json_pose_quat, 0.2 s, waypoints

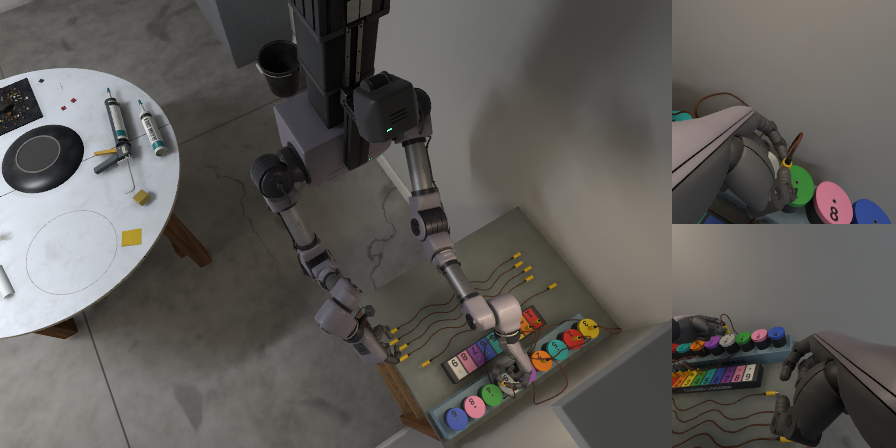R 562 -146 205, 8 71 -70, 96 -24 -13, 9, tips 15 30 108, 22 63 109, 5 44 74, -11 40 66, -27 37 59. L 804 56 162, 37 -64 -67, -81 -58 11, 0, tips 15 -36 109, 22 -57 110, 5 -45 63, -12 -43 56, -28 -40 51. Base. Camera 599 -344 1367, -33 19 -92, 51 86 -1
{"right": {"position": [0.562, -0.146, 0.205], "rotation": [0.280, -0.742, -0.549, -0.264], "gripper": 0.009, "thumb": [0.015, 0.030, 0.108], "index": [0.022, 0.063, 0.109], "middle": [0.005, 0.044, 0.074], "ring": [-0.011, 0.040, 0.066], "little": [-0.027, 0.037, 0.059]}, "left": {"position": [0.804, 0.056, 0.162], "rotation": [0.229, 0.823, -0.398, 0.334], "gripper": 0.000, "thumb": [0.015, -0.036, 0.109], "index": [0.022, -0.057, 0.110], "middle": [0.005, -0.045, 0.063], "ring": [-0.012, -0.043, 0.056], "little": [-0.028, -0.040, 0.051]}, "base": [0.000, 0.000, 0.000]}

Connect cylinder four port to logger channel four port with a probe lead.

{"right": {"gripper": 0.008, "middle": [0.005, 0.044, 0.073], "little": [-0.027, 0.038, 0.059]}, "left": {"position": [0.804, 0.044, 0.165], "thumb": [0.018, -0.044, 0.105], "index": [0.021, -0.049, 0.106], "middle": [0.005, -0.045, 0.062], "little": [-0.027, -0.040, 0.051]}}
